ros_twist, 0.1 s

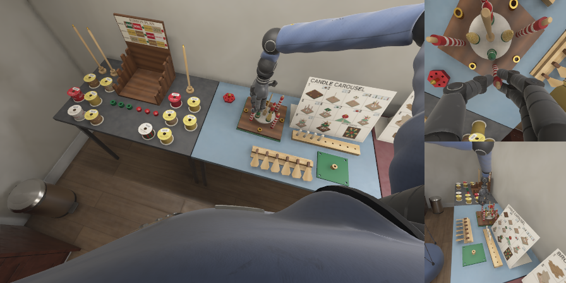R 731 -325 158, -4 1 -100, -99 -10 4, 5, tips 0 -15 176, 15 12 178, -15 13 178. Base. Camera 123 -16 930, 48 -6 -88, -12 -99 0

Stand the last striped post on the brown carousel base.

twist: {linear: {x: 0.004, y: 0.001, z: -0.010}, angular: {x: 0.00, y: 0.00, z: 0.00}}
gripper: {position: 0.000}
thumb: {thumb_x: 0.000, thumb_y: 0.000, thumb_z: 0.000}
index: {index_x: 0.000, index_y: 0.000, index_z: 0.000}
middle: {middle_x: 0.000, middle_y: 0.000, middle_z: 0.000}
cmd_vel: {linear: {x: 0.000, y: 0.000}, angular: {z: 0.00}}
